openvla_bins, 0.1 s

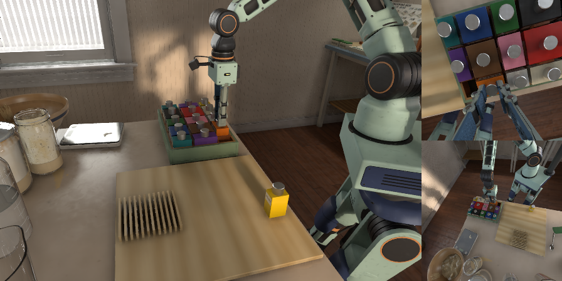R 29 -72 915, -2 87 49, -27 -48 84, 25. Base. Camera 480, 2 -87 -49

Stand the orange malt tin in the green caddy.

128 128 128 128 128 128 2 128 128 128
